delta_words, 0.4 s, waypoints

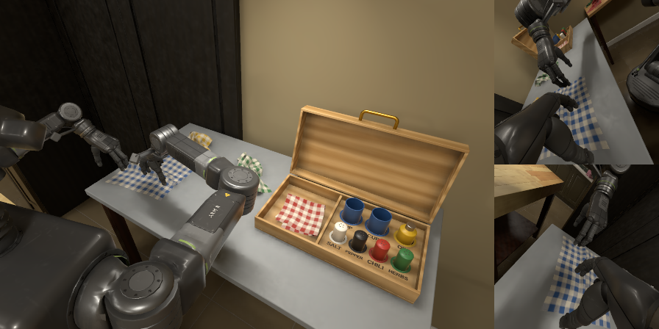R -337 645 762, 0 100 0, -77 0 64, 86, tips 15 -4 125, 23 97 125, 7 97 126, -10 41 66, -21 39 60. L -518 645 829, 0 100 0, -98 0 22, 86, tips 15 3 125, 23 -97 126, 7 -98 125, -10 -40 66, -22 -39 60. Base. Camera 724, -1 62 79, 100 1 0

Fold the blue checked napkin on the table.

R left 3 up 3 near 3 ccw 11 open 1t500500500i500500500m500500500l500500500 L left 3 up 3 near 8 cw 9 close 1t500500500i500500500m500500500r500500499l500500500 B500500500
